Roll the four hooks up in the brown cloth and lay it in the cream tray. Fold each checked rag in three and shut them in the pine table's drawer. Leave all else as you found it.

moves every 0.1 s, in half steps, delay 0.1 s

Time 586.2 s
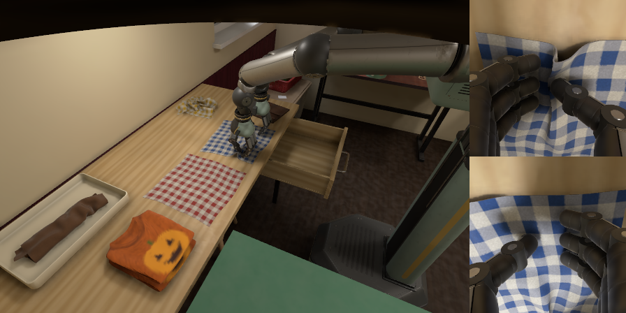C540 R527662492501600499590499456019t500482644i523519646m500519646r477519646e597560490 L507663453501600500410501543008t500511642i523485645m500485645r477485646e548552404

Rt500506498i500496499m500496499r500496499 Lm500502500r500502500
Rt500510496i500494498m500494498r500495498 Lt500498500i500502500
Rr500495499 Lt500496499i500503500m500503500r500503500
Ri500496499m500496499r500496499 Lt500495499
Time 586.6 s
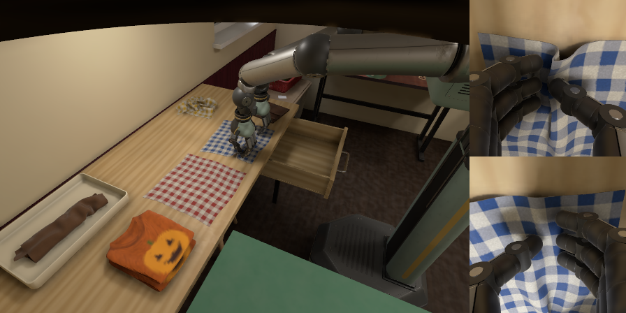C540 R527662492501600499590499456009t500488643i523515645m500515645r477515645e597560490 L507663453501600500410501543005t500510642i523487645m500487645r477487645e548552404

Rt500504499 Li500503500m500503500r500503500
Ri500498500m500498500r500498500 Lt500496498m500503499r500503499
Rr500498500 Lt500497499i500503500m500504499r500503499
Rt500502500i500498500m500498500r500498500 Lt500496499
Rm500498500r500498500
Rt500502500i500498500m500498500
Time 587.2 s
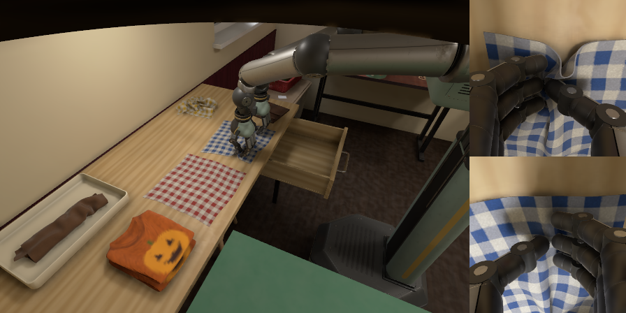C540 R527662492501600500590499456000t500493641i523511645m500510645r477510645e597560490 L507663453501600500410501543000t500506642i523491645m500488645r477491645e548552404

Rt500502500m500498500r500498500 Li500501500m500505499r500502500
Rt500502500i500498500m500498500
Rt500502500i500498500m500498500r500498500
Rm500497500 Lt500496499i500501500
Rt500502500i500498500r500498500
Rt500503499i500498500m500497499 Lm500506499r500501500
Rm500497499r500498500 Lt500495498i500502500r500502500
Rt500503499i500498500
Rt500503499m500497499
hold
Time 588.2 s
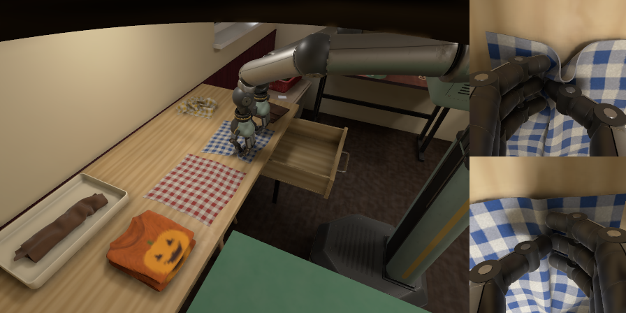C540 R527662492501600500590499456000t500496641i523506645m500509645r477506645e597560490 L507663453501600500410501543000t500506643i523493645m500488646r477493645e548552404

R504496500t500499501i500501501m500499500r500501501 Lt500499500i500499500m500504499r500499500
R504494500499500498500t500492503i500505502m500503501r500505502 Lt500506501i500495501m500501500r500495501
R507494501t500489503i500508502m500505501r500508502 L503502498t500510502i500492501m500498500r500492501
R507494501t500491503i500505501m500503501r500505501 Lt500509502i500495501m500499500r500495501
